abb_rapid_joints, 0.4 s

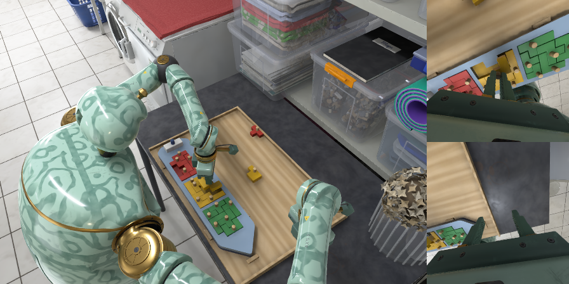R joints 125 70 -99 112 -121 117 6, 490 -356 166, -1 0 -100, -7 -100 0, 60. L joints 117 14 -101 117 122 -94 92, 411 10 91, 0 0 -100, -61 -79 0, 10. Torso joints 159. Base. Camera 131 -606 1014, 30 60 -74, 85 -52 -7
T_ROB_R: MoveAbsJ [124.7,70.3,-98.5,112.0,-120.6,116.6,6.4], vmax, fine, tool0;
T_ROB_R: g_MoveTo 60.1;
T_ROB_L: MoveAbsJ [117.1,14.4,-101.2,116.7,122.3,-93.6,91.6], vmax, fine, tool0;
T_ROB_L: g_MoveTo 10.3;
Set_torso [159.2];
Set_base [0.0,0.0,0.0];

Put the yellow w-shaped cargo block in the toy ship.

T_ROB_L: MoveAbsJ [113.4,14.0,-103.0,115.9,117.5,-92.0,90.8], vmax, fine, tool0;
T_ROB_L: g_MoveTo 0.5;
Set_base [-0.1,0.2,0.0];
